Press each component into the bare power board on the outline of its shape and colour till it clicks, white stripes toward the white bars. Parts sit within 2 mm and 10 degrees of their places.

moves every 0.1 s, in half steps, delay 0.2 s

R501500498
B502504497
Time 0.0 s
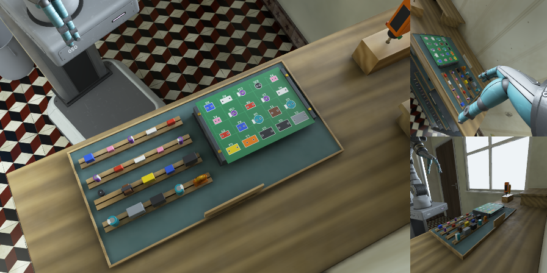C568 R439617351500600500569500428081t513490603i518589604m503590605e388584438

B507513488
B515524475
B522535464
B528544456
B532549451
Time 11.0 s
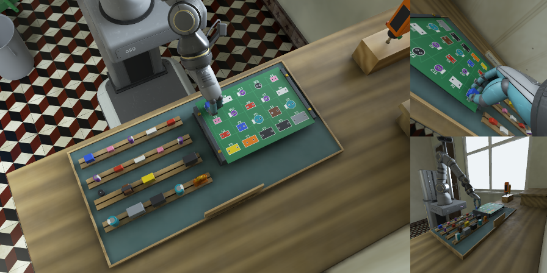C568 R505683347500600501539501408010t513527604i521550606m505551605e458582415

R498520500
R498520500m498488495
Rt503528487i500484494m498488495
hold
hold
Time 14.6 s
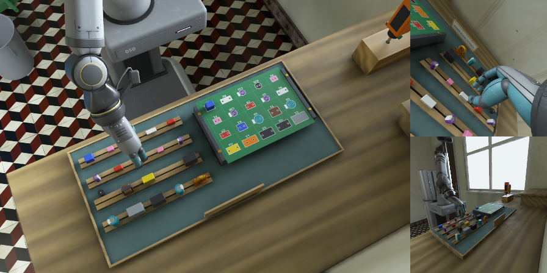C568 R464680315500600500548500412019t513523604i520555606m505555606e453586399

R500526498500504500500
R500540498
R500544500500504500500
R500540500
R500532500t500502501i500496500m500497500
R500520500t500504501i500494500m500494500e505508487
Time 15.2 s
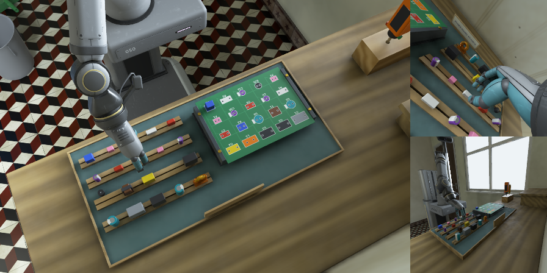C568 R464686315500600500546500411019t513524604i520555606m505555606e453587396

R500512500t500505500i500494500
Rt500506500i500494500m500494500
Rt500506500i500494500m500494500
R500494500t500501500i500496500m500494500
R502486502t500506498i499497498m500497498
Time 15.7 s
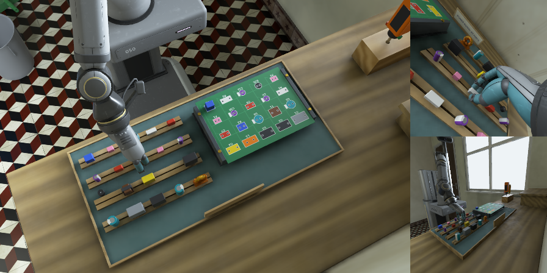C568 R464690315500600500545500411009t513528605i520549606m505549606e454589393

R514472511t501512495i498495497m500496496
R532458525t502517494i498493497m500495496
R561452543t502515495
R584454560t501514495
R598462571i499492497
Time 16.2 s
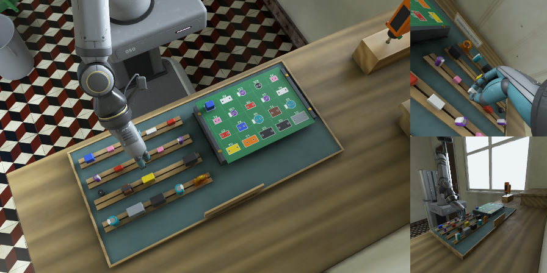C568 R466686317500600500545500411006t513529604i520548606m505548605e454587397

R603470576m499494497
R601478574
R598482569
R593486566
R589490563
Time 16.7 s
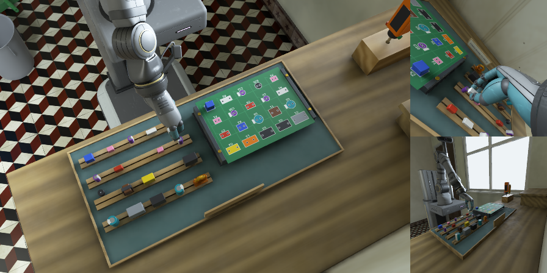C568 R486679331499600500545500411006t512529604i520547606m505548605e455582411

R585496563
R584502560500502498500
R580506557
R566514548
R550520537
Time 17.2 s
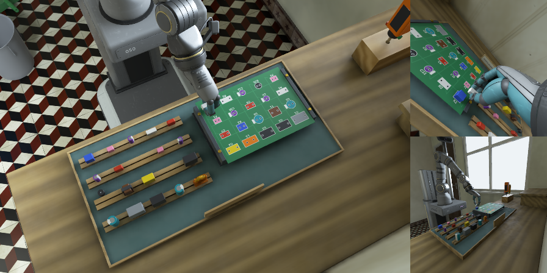C568 R504677344500600500545500411006t512529604i520547606m505548605e455581417

R528522522
R514520509
R504516503
R500510500
hold
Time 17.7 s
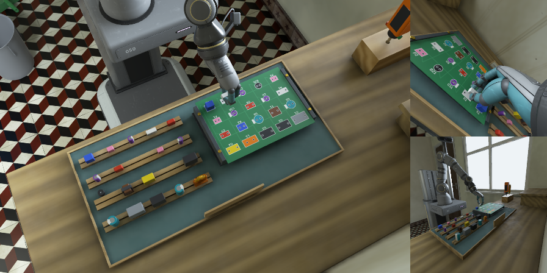C568 R514681352500600500545500411006t512529604i520547606m505548605e460582417

R498502498
hold
hold
hold
R498502498500510500500t503514495
R498506498500518500500e520504510
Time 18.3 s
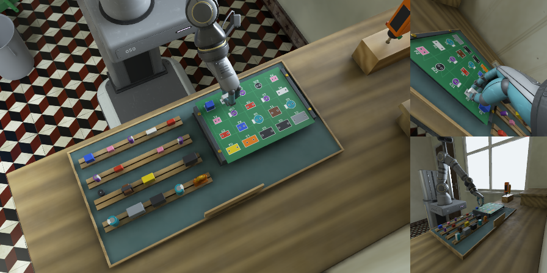C568 R514682352500600500545500411006t512529604i520547606m505548605e461582417

R500508498500518500500
R500508500
R498508498
R498508498
R498506498
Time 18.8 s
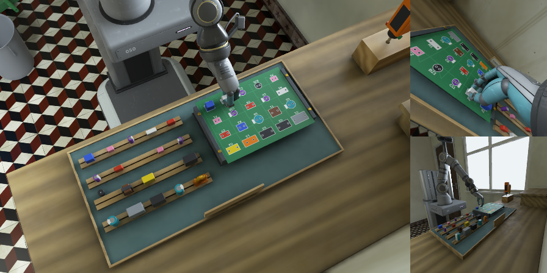C568 R514684352500600500537500407006t513529604i520547606m505548605e465583418

hold
hold
hold
hold
R500504500t503521491i497489495m500491495
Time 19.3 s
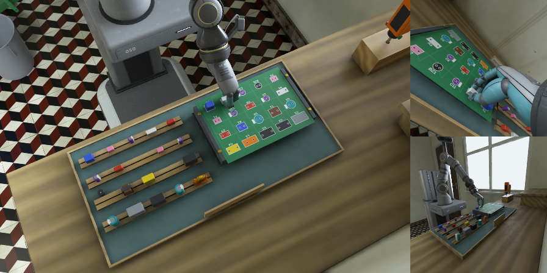C568 R514684352500600500537500407006t513529604i520547606m505548605e466583419

R500508500t504528486i496485493m499487493
R498514500
R498518500
R496520499
hold
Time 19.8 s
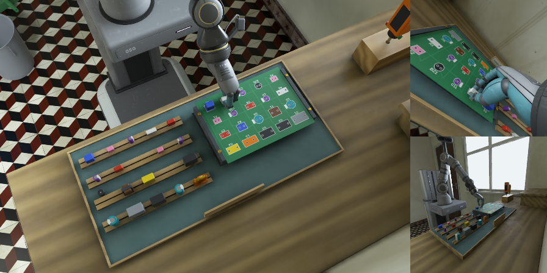C568 R515685352501600500537499407004t511530604i516547605m503548605e467583419

hold
hold
hold
R495510497t503515495i501491497m501493497
R495502497t500500501i500499500m500499500
R496500497t500499500i500501500m500501500
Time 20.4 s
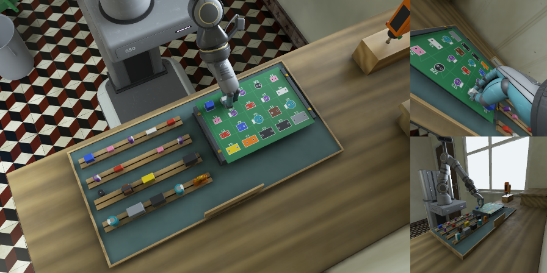C568 R515685352502600499537499407004t511530604i516547605m502548605e467583419

R496500499t500499500i499502500m500502500
Rt500498499i499502499
R496498497i499502500m499502500
R498490498t500498500i499502500
R499480496
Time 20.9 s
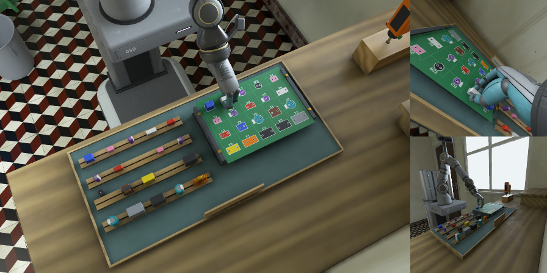C568 R514685352500600500537500407010t511528604i515550605m502550605e466583419

R502476490t501499500i502501500m501501500
R504478482i502502500m502501500
R506488479t502499500i503502500m502501500
R506498479m502501500
R503510484i502501500m502501500
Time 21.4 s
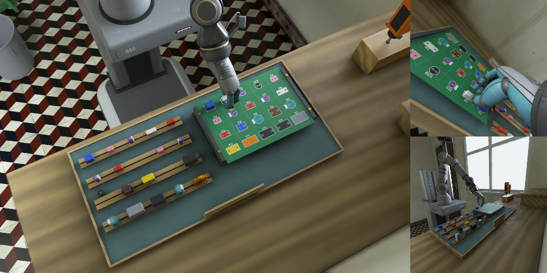C568 R515681350500600500537500407014t511526604i516552605m503552605e463583418

R500516492i502500500
R498522498
R498528500
R498528500t500500501
Rt500498502
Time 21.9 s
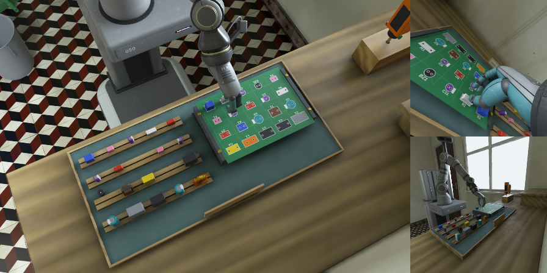C568 R515682348501600500537500407014t512526603i519553605m505553605e466583417

hold
R500524492500500502500t501495503
Rt501494503
Rt501493503
Rt501492503
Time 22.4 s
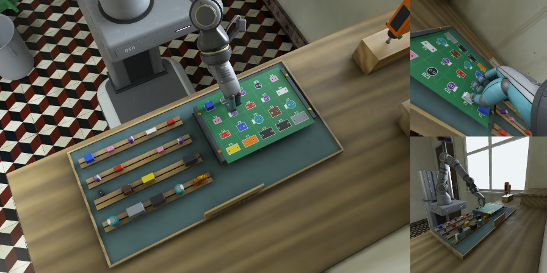C568 R515683349501600500537500407011t512530603i520553605m505553605e466583417

R502516492t501491503
R502500490t501490503
R490482481
R466462466498498502500t501490502
R435452448498494500500t500493501i500501500m500501500
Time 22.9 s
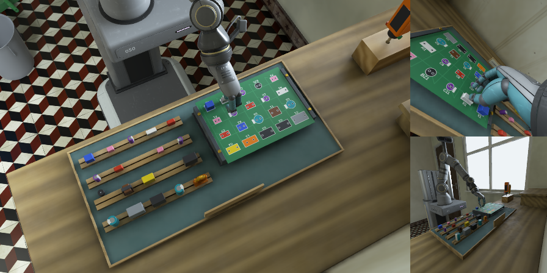C568 R515682349500600501537501407013t513527605i520553605m505553605e465583417

R412456433498492500500t499501499
R399472424498490500500t499504498m500501500
R398486422498490500500
R407498428498492500500
R423506439498494500500t500501500
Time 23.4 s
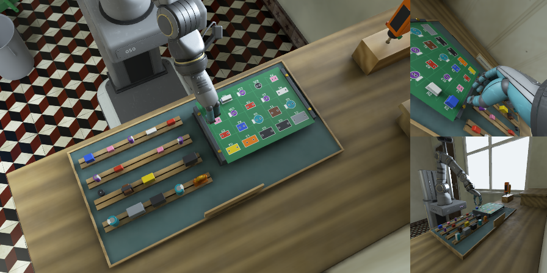C568 R500675337500600500541500409019t513522605i520554605m505554605e457582415

R443514458
R466518475
R484518487
R493516494
R498510498
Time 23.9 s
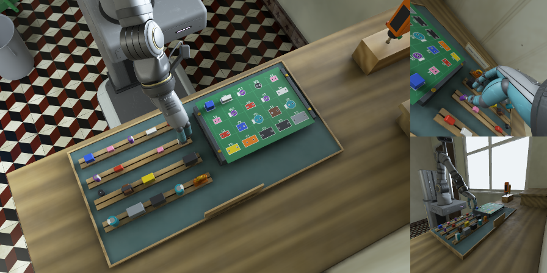C568 R487677327500600500544499410018t513524605i520554605m505554605e455583410

hold
hold
hold
R500514500
R500526500
R500540500
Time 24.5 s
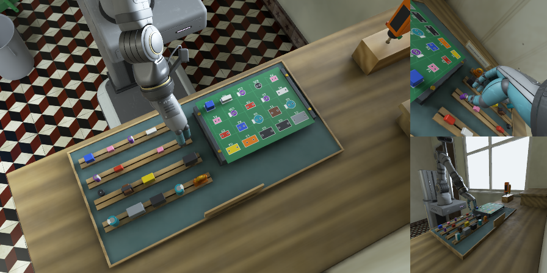C568 R487678327500600499544499410018t513524605i520554605m505554605e455583408

R500544498
R500542498
R500532500t500504500i500498500m500498500
R500520500t500506500i500496500m500495500
R500510500t500506500
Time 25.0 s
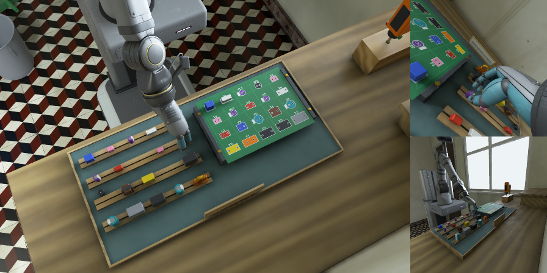C568 R487686327500600499544499410018t513524605i520554605m505554605e454585402

Rt500506500i500496500m500495500
Rt500506500i500495500m500495500
Rt500500499m500500499
Rt500503499i500499500m500499499
R500496500t500509497i500498499m500496498
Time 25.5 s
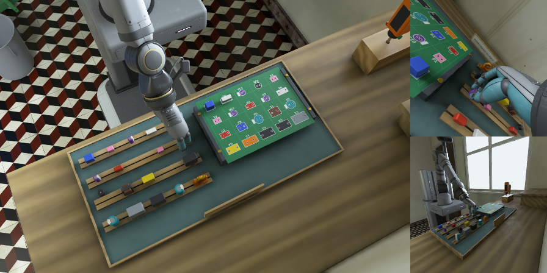C568 R487688327500600499544499410007t513530605i520549605m505549606e452585400

R502486500t501513496i499497498m500494498
R512470509i499496498
R528456522
R549454539502498500500
R565460552
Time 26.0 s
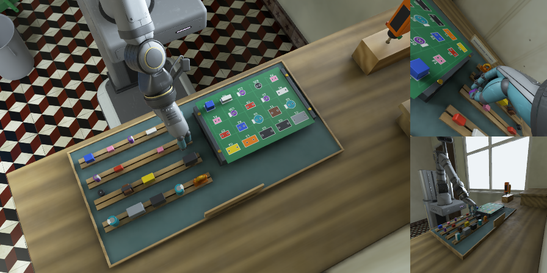C568 R487687327500600499544499410005t513532605i520548605m506549605e454585402

R577468563
R584474568e508492549
R591480574e504494540
R595486575
R595490575
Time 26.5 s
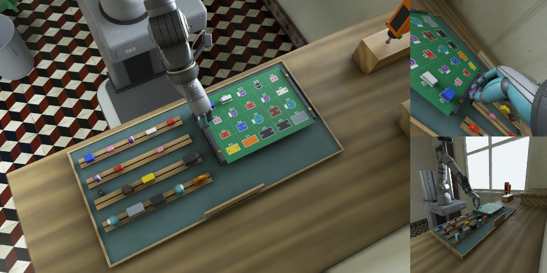C568 R501679338500600500545500411005t513532605i520548605m506549605e459582414

R588496569t501511496i499495498m499493497
R574502558t501510497i499496499m499494498
R556510544t501511497
R537514530t501512496i499495498m500493497
R519516518t501510496i499495498m500494497
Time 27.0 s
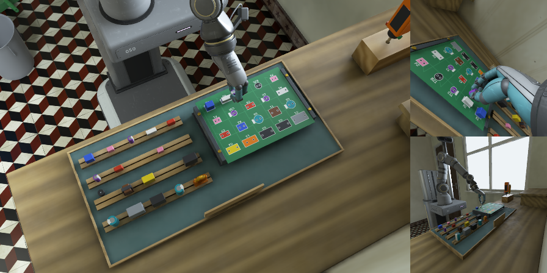C568 R519677353500600500544500410004t513532604i520548605m505549605e462582420

R509514508
R502512502t501510497
hold
hold
hold
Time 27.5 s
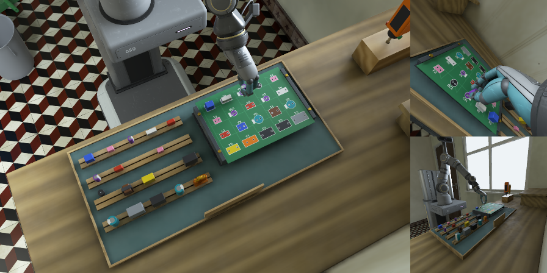C568 R524680357500600500544500410004t513532604i520548605m505549605e467583422

hold
R498504498498500502500
R498508498496502501500
R500510500496502501500
R500510500
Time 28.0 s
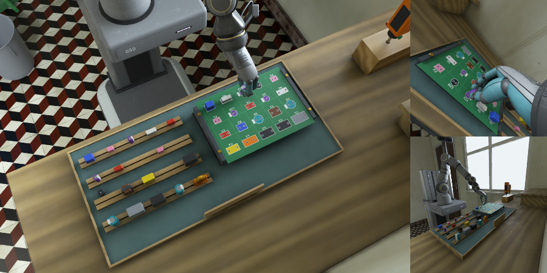C568 R524681357500600499544500410004t513531605i520548605m505549605e468583423

R498510498
R498508498
R498506498
hold
Rt501512496
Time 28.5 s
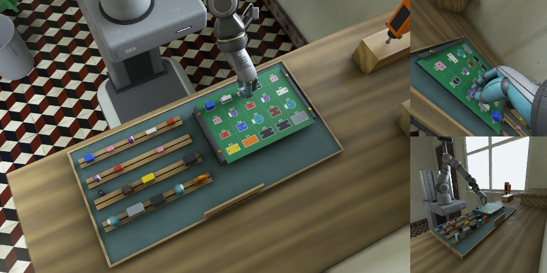C568 R524683357500600498544498410004t513531605i520548605m505549605e471584424

Rt501513495m500494497
Rt501515494i499494498m500493497
hold
R500504498t501520492i498491497m499490496
R500508498t502523490i498490496m499489495
R500512498
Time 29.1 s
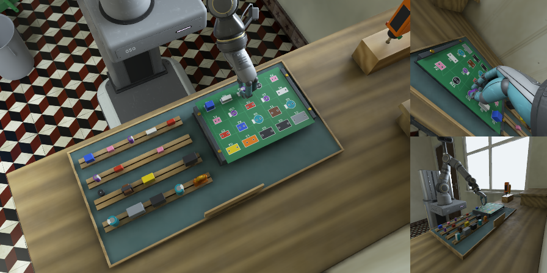C568 R524683357500600498544498410004t513532605i520548605m506549605e471585425

R498518498
R498522498
hold
hold
hold
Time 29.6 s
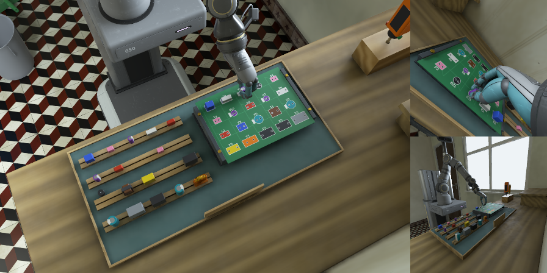C568 R524683357500600497544498410003t513532605i520547604m505548605e472585425

R498524500
R498528500
hold
hold
hold
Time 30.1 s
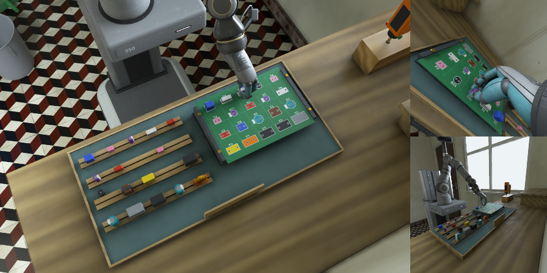C568 R524684357500600497544498410003t513532604i520546604m505548605e473585425

R498510500t501518493i499494498m500492497
R496502499t500506498i500498499m500497499
R496500497t500499500i500501500m500501500
Rt500499500
Rt500498500i499502500m500502500
R498500500t500498500i500502500m500503500
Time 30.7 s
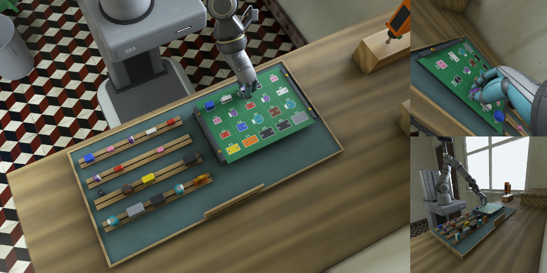C568 R524684357500600498544498410004t513531605i520547604m505548605e473585425

R498490500t500497500i500503500m500503500
R498480498
R498468498t500499500i500502500m500499500
R500466498i499500500m500499500
R500474498t500499500i500500501
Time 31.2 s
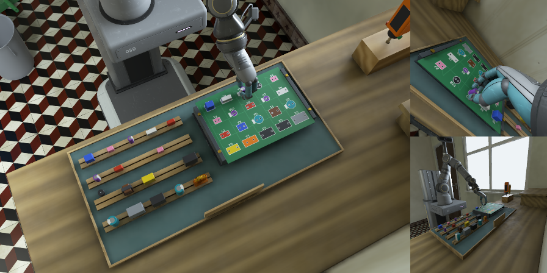C568 R524682357499600498544498410012t513527605i520551604m505552605e471585425

Rm500501501
Rt499499500i500501501
R498498500i500501500
hold
Rm501501500
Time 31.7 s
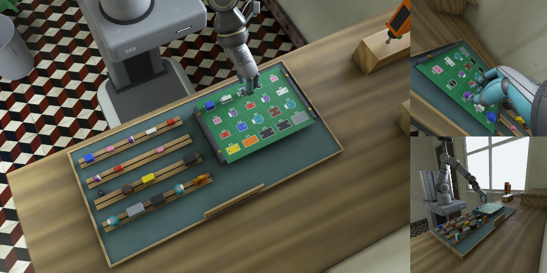C568 R524678357500600498544498410013t513526605i520552606m505552606e467583424

hold
Rt500499500i500502501m500500499
Rt500491501i500511502m499493494
Rt500478502i498524502m499484480
Rt500469500i495530499m500484467
Rt500472497i496525496m501493468
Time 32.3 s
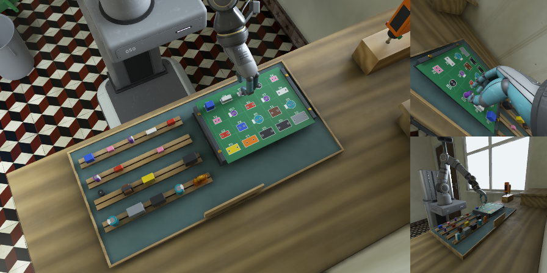C568 R524678357500600498544498410019t513522605i520559607m505548602e466583424

Ri495514496m501499480
Rm500500492
Rm500500495
hold
R490496490500502500500t500506501i499494501
